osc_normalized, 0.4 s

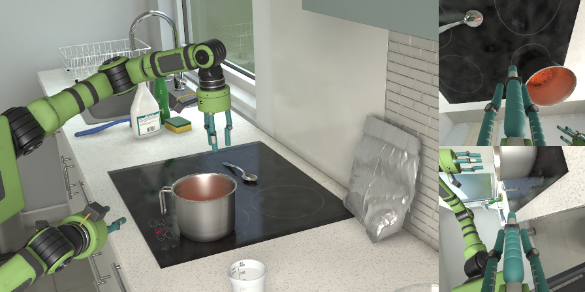R 362 118 130, -13 95 -28, 53 -17 -83, 36. L 453 484 174, 3 0 -100, 92 -40 3, 38. Camera 1026 -760 710, -39 84 -37, 92 39 -6

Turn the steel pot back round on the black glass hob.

[0.000, 0.000, 0.000, 0.000, 0.000, 0.000, 0.29, 0.045, -0.183, -0.150, 0.014, 0.025, -0.077, 0.25]
